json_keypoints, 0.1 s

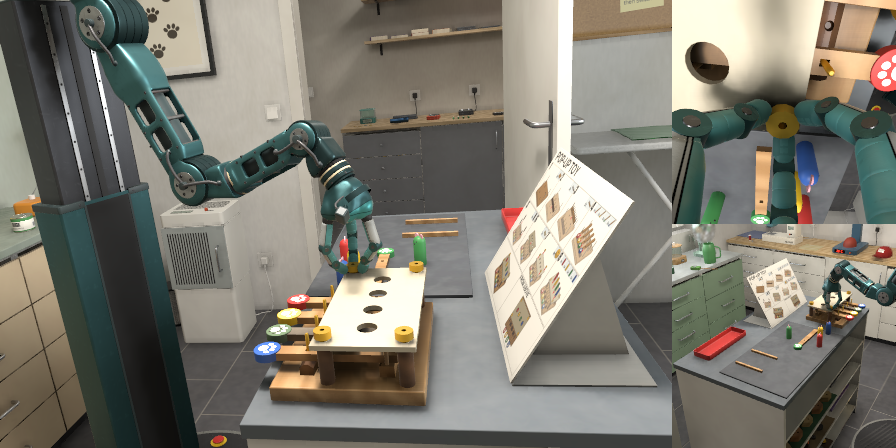R 535 70 111, 0 0 -100, -100 4 0, 20, tips 0 -20 152, 16 9 151, -14 8 152. Base. Camera 1058 -725 466, -55 79 -28, 83 54 -10
{"arm": {"points": [535.6, 69.7, 230.6, 554.9, 69.2, 110.5, 515.1, 70.9, 110.7], "thumb": [0.0, -20.0, 151.7], "index": [15.8, 9.1, 151.2], "middle": [-14.2, 8.2, 151.7]}, "base": [0.0, 0.0, 0.000]}

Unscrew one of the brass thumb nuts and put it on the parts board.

{"arm": {"points": [536.8, 70.4, 231.5, 556.5, 68.8, 111.4, 516.1, 72.6, 111.6], "thumb": [0.0, -21.0, 151.6], "index": [16.8, 9.1, 151.2], "middle": [-14.9, 8.0, 151.4]}}
